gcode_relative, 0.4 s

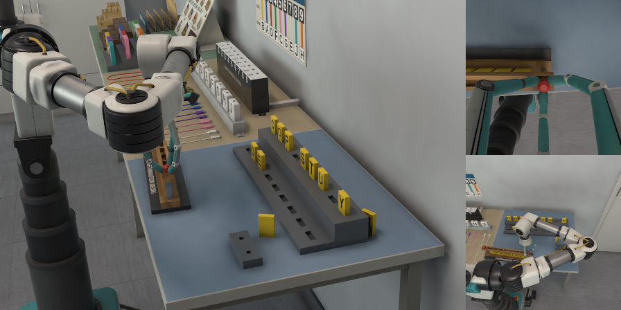R 314 -199 118, -1 0 -100, -56 -83 0, 15, tips 0 -14 199, 12 7 199, -13 7 200. Base. Camera 141 -1666 813, 21 89 -42, 97 -25 -6

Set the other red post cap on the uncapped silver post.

G91 G1 X-0.1 Y0.0 Z0.9 A0.0 B0.0 C0.0 S18.4
M100 (thumb) 0.0 -2.1 -0.3
M100 (index) 2.9 1.5 0.3
M100 (middle) -3.0 0.9 0.5
